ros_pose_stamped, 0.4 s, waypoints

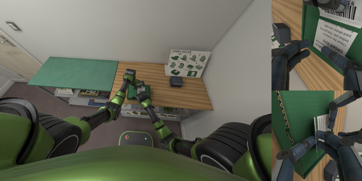R 523 -22 902, 79 2 -61, 61 1 79, 0, tips 0 -8 145, 12 5 147, -12 4 146. L 609 -27 905, 8 -70 -71, -8 70 -71, 20, tips 0 17 144, 12 -20 146, -12 -20 147. Base. Camera 99 5 1702, 49 3 -87, 7 -100 0
right_pose: {position: {x: 0.5234, y: -0.0223, z: 0.9021}, orientation: {x: 0.628, y: 0.642, z: 0.314, w: 0.307}}
right_gripper: {position: 0.0000}
right_thumb: {thumb_x: 0.0000, thumb_y: -0.0082, thumb_z: 0.1448}
right_index: {index_x: 0.0115, index_y: 0.0050, index_z: 0.1465}
right_middle: {middle_x: -0.0115, middle_y: 0.0044, middle_z: 0.1461}
left_pose: {position: {x: 0.6089, y: -0.0270, z: 0.9048}, orientation: {x: -0.052, y: 0.923, z: -0.381, w: 0.022}}
left_gripper: {position: 0.0204}
left_thumb: {thumb_x: 0.0000, thumb_y: 0.0173, thumb_z: 0.1440}
left_index: {index_x: 0.0115, index_y: -0.0201, index_z: 0.1463}
left_middle: {middle_x: -0.0115, middle_y: -0.0202, middle_z: 0.1467}
base: {forward: 0.0000, left: 0.0000, turn_left: 0.000}

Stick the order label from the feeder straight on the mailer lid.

right_pose: {position: {x: 0.5235, y: -0.0221, z: 0.9025}, orientation: {x: 0.628, y: 0.642, z: 0.314, w: 0.307}}
right_thumb: {thumb_x: 0.0000, thumb_y: 0.0002, thumb_z: 0.1414}
right_index: {index_x: 0.0115, index_y: -0.0027, index_z: 0.1428}
right_middle: {middle_x: -0.0115, middle_y: -0.0039, middle_z: 0.1424}
left_pose: {position: {x: 0.6088, y: -0.0278, z: 0.8953}, orientation: {x: -0.052, y: 0.923, z: -0.381, w: 0.022}}
left_gripper: {position: 0.0284}
left_thumb: {thumb_x: 0.0000, thumb_y: 0.0260, thumb_z: 0.1473}
left_index: {index_x: 0.0115, index_y: -0.0206, index_z: 0.1464}
left_middle: {middle_x: -0.0115, middle_y: -0.0205, middle_z: 0.1463}
base: {forward: -0.0001, left: 0.0001, turn_left: 0.000}
